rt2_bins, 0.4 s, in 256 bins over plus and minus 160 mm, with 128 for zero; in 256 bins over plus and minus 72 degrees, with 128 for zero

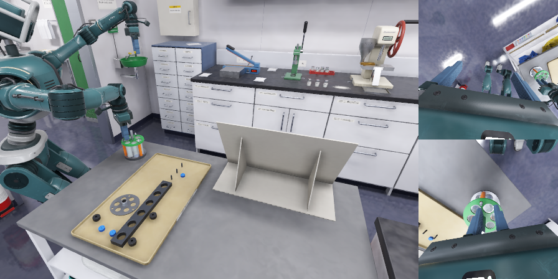R 379 -203 103, 0 0 -100, -20 98 0, 25. L 531 233 404, 0 0 -100, 0 -100 0, 110. Base. Camera 388 -1202 592, 33 81 -49, 92 -38 -2

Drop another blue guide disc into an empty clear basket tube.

0 139 79 151 128 128 126 193 128 128 128 128 128 128 0 128 128 128
